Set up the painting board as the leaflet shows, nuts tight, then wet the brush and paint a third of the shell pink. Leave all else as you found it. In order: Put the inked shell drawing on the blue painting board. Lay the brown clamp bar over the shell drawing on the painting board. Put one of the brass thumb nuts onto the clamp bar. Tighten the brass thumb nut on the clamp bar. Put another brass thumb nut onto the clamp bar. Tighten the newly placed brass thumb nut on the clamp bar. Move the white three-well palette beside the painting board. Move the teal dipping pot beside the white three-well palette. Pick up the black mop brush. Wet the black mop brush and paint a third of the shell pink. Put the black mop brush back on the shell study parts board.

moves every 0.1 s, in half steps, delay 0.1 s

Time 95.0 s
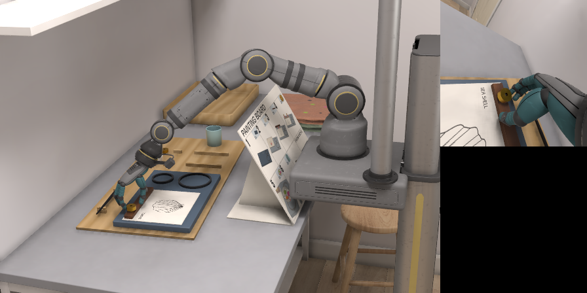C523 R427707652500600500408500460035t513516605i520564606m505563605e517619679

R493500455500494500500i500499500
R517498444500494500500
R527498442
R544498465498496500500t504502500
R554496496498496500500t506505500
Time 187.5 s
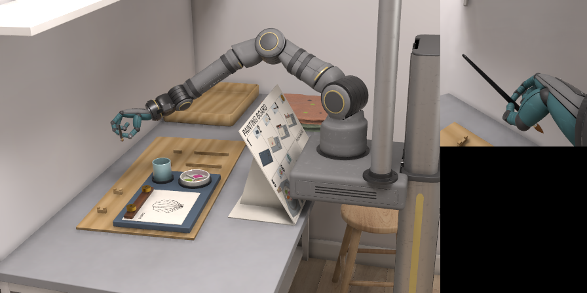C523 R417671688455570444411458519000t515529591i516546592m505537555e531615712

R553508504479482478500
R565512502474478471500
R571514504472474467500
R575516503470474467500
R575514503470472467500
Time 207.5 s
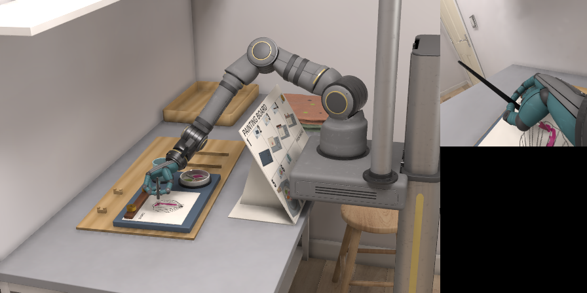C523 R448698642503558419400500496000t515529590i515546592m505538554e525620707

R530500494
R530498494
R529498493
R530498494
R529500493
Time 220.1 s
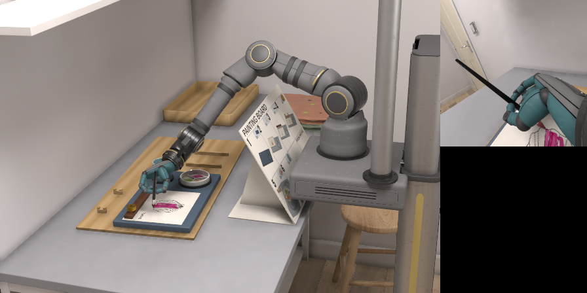C523 R444695641504552415400500496000t514529591i516546591m505538554e523623706

R498442500
R500448500
R500466502
hold
R500492502
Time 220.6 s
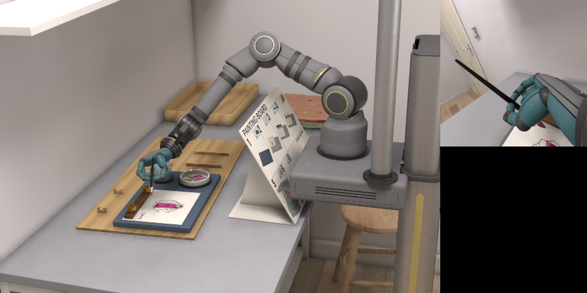C523 R444686641503552415400500496000t514529591i516546591m505538554e526616705

Rt501504498i500497498
hold
hold
R512500517500498500500
R524500535
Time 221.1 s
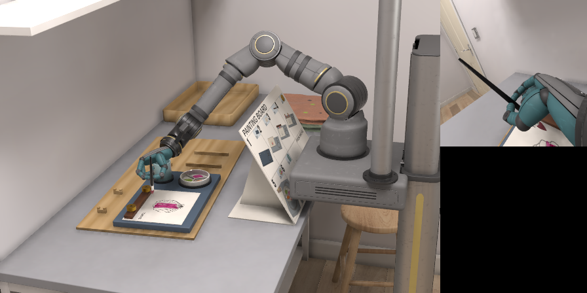C523 R444686641503552415400500496000t514529590i516546591m505538554e526615705

R544502565500496500500
R561502587500494500500
R571502602500492500500
R577502610502492500500
R580502611502492500500
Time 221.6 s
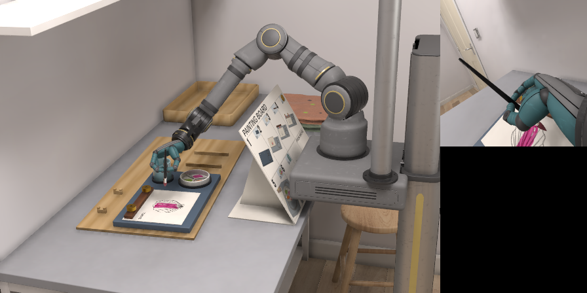C523 R455686657506553415400500492000t514529590i516546591m505538554e534610712

R580504611502492500500
R577506610500492500500
R573506604500492500500
R563514593
R553518576
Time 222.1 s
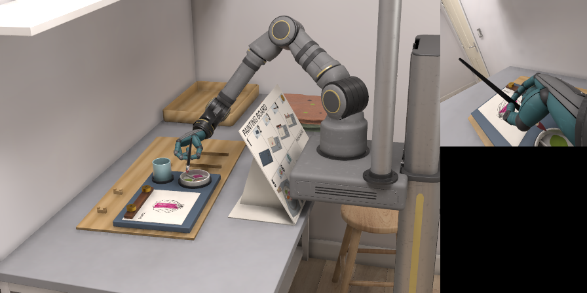C523 R470687678510553416401499488000t514529590i516546591m505538554e543607718

R539520556
R527518537500498498500
R513512521
hold
hold
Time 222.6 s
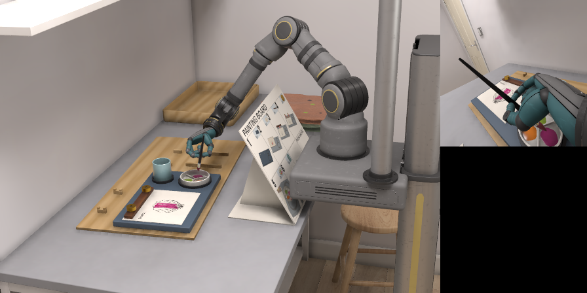C523 R475691686511553416401500487000t514529590i516546591m505538554e545608721

R500500502
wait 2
R498506498
R498514496
R495522495
R495526495
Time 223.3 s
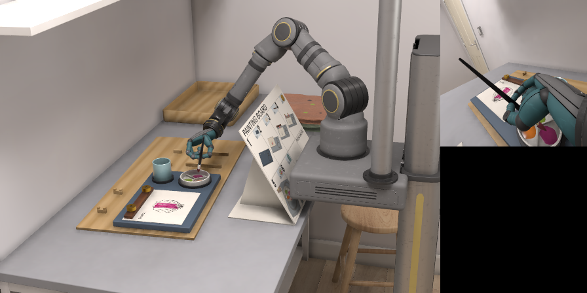C523 R475692686511553416401500487000t514529590i516546591m505538554e544610721

R496524496
R498518498
R494510499
R490504497
R493500495
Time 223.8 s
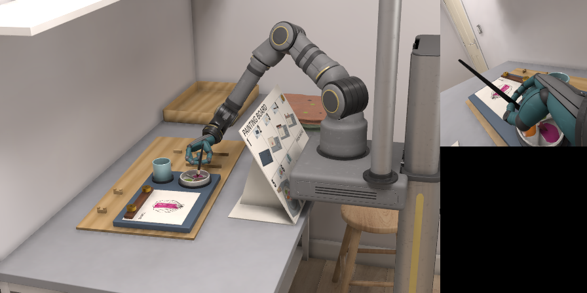C523 R474696685511553416401500487000t514529590i516546591m505538554e543612722

R503500494
R514500498
R517500504
R511498511
R501498512
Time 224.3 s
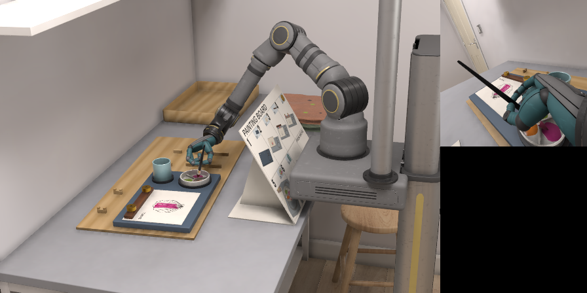C523 R476696685511553416401500487000t514529590i516546591m505538554e544612722

R491500509
R484500502
R485500494
R493500489
R503500490
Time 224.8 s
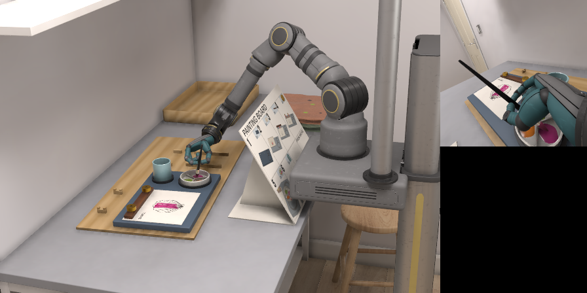C523 R474696686511553416401500487000t514529590i516546591m505538554e543613722

R513498494
R517498504
R513498511
R501500512
R491498509
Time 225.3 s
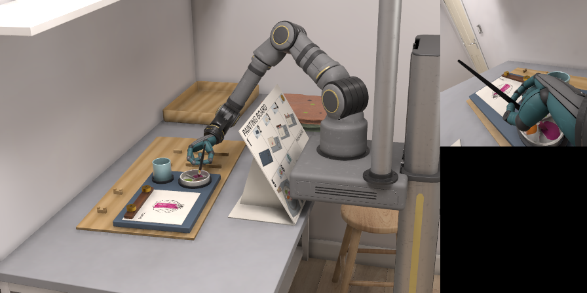C523 R476696686511553416401500487000t514529590i516546591m505538554e544612722

R491490505
R492478499
R493464489
R489454475
R472456451
